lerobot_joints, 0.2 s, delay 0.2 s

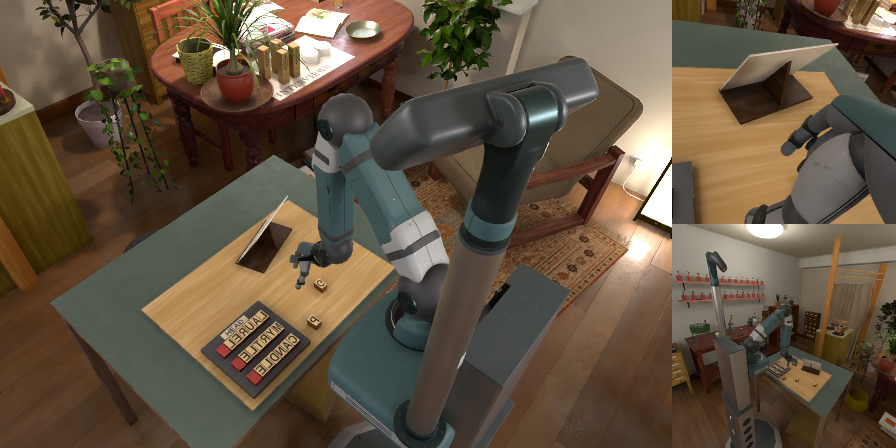R joints 11 44 140 -41 36, 455 -47 145, 15 33 -93, 77 -63 -10, 40, tips 15 10 125, 15 85 125, 7 44 74. Torso joints 800. Base. Camera -181 559 1247, 45 -53 -72, -75 -66 3
{"j1.pos": 11.3, "j2.pos": 44.0, "j3.pos": 140.3, "j4.pos": -40.6, "j5.pos": 35.9, "grip.pos": 41, "thumb_x.pos": 15.2, "thumb_y.pos": 9.6, "thumb_z.pos": 124.6, "index_x.pos": 14.8, "index_y.pos": 84.6, "index_z.pos": 125.5, "middle_x.pos": 6.6, "middle_y.pos": 43.6, "middle_z.pos": 74.1, "t1.pos": 800.1, "forward.pos": 0.0, "left.pos": 0.0, "turn_left.pos": 0.0}

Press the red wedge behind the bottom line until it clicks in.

{"j1.pos": 11.7, "j2.pos": 43.8, "j3.pos": 140.2, "j4.pos": -40.2, "j5.pos": 35.3, "grip.pos": 41, "thumb_x.pos": 15.4, "thumb_y.pos": 9.2, "thumb_z.pos": 124.6, "index_x.pos": 14.9, "index_y.pos": 84.7, "index_z.pos": 125.5, "middle_x.pos": 6.6, "middle_y.pos": 43.6, "middle_z.pos": 74.2, "t1.pos": 800.1, "forward.pos": -0.1, "left.pos": 0.0, "turn_left.pos": 0.0}
